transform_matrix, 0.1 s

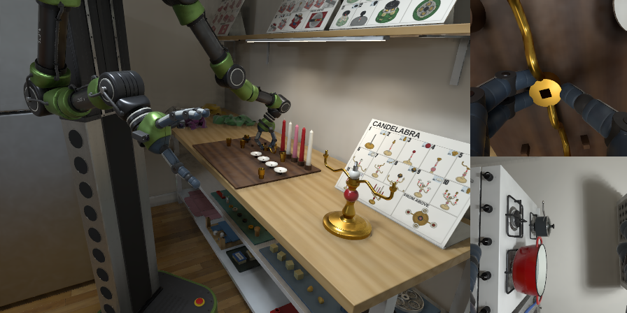R 437 -284 343, 97 -18 -14, 14 -2 99, 126, tips 0 -75 146, 12 74 147, -12 74 147. L 274 648 33, 0 1 -100, -86 -51 -1, 20, tips 0 18 144, 12 -18 146, -12 -20 146. Base. Camera 728 -747 535, -38 85 -36, 91 41 0
right matrix: 0.181 0.137 0.974 0.437 0.983 -0.020 -0.180 -0.284 -0.005 0.990 -0.138 0.343; gripper: 0.126; thumb: 0.000 -0.075 0.146; index: 0.012 0.074 0.147; middle: -0.012 0.074 0.147
left matrix: 0.512 -0.859 0.002 0.274 -0.859 -0.512 0.009 0.648 -0.006 -0.006 -1.000 0.033; gripper: 0.020; thumb: 0.000 0.018 0.144; index: 0.012 -0.018 0.146; middle: -0.012 -0.020 0.146
base: 0.000 0.000 0.000

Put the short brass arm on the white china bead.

right matrix: 0.181 0.135 0.974 0.436 0.983 -0.021 -0.180 -0.284 -0.004 0.991 -0.137 0.343
left matrix: 0.512 -0.859 0.002 0.274 -0.859 -0.512 0.009 0.648 -0.007 -0.007 -1.000 0.048; gripper: 0.006; thumb: 0.000 -0.004 0.134; index: 0.012 -0.001 0.139; middle: -0.012 -0.002 0.140
